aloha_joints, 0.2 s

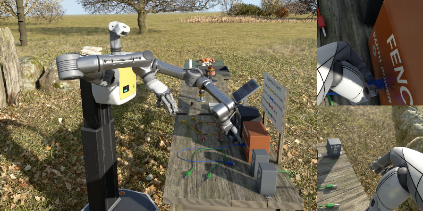R joints 76 101 -61 129 -106 73 -89, 500 -343 376, 14 21 -97, 84 -54 0, 104, tips 9 -10 133, 25 112 135, 7 113 135, -11 113 131. L joints 76 21 -88 46 -117 63 0, 803 75 63, 68 -29 -68, 24 -78 57, 2, tips 17 -38 134, 17 -63 136, 7 -48 68, -11 -47 60. Torso joints 786. Base. Camera 974 -1635 812, -36 89 -29, 93 37 -2
[1.329, 0.358, -1.541, 0.802, -2.042, 1.103, -0.006, 0.01, 0.017, -0.038, 0.134, 0.017, -0.063, 0.136, 0.007, -0.048, 0.068, -0.011, -0.047, 0.060, 1.324, 1.756, -1.068, 2.251, -1.853, 1.266, -1.558, 1.00, 0.009, -0.010, 0.133, 0.025, 0.112, 0.135, 0.007, 0.113, 0.135, -0.011, 0.113, 0.131, 0.786, 0.000, 0.000, 0.000]

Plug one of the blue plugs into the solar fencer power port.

[1.326, 0.347, -1.537, 0.770, -2.043, 1.093, -0.021, 0.00, 0.021, -0.074, 0.117, 0.024, -0.025, 0.116, 0.007, -0.048, 0.068, -0.011, -0.046, 0.061, 1.323, 1.751, -1.069, 2.246, -1.854, 1.267, -1.560, 1.00, 0.009, -0.010, 0.133, 0.025, 0.112, 0.135, 0.007, 0.113, 0.135, -0.011, 0.113, 0.131, 0.786, 0.000, 0.000, 0.000]
